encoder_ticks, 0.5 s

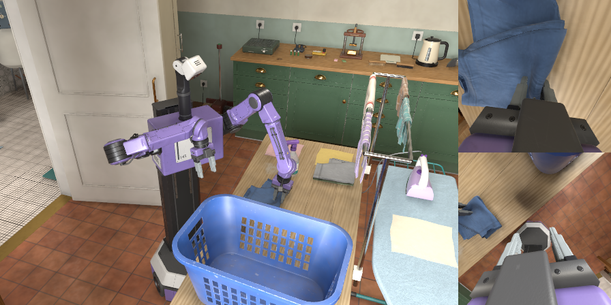R joints 121 36 93 123 -35 -110 114, 363 -49 1081, 24 5 -97, 18 -98 0, 60. L joints 140 5 -12 115 22 -37 109, 417 318 819, -10 -7 -99, 84 54 -12, 30. Torso joints 701. Base. Camera 1602 -645 2032, -74 42 -53, 50 87 -1
3430,2455,3103,3453,1646,799,3342,60,3635,2100,1913,3353,2303,1625,3284,30,701,0,0,2048

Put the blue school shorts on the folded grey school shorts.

3430,2454,3103,3452,1646,799,3342,60,3640,2098,1915,3366,2302,1635,3280,20,701,0,0,2048
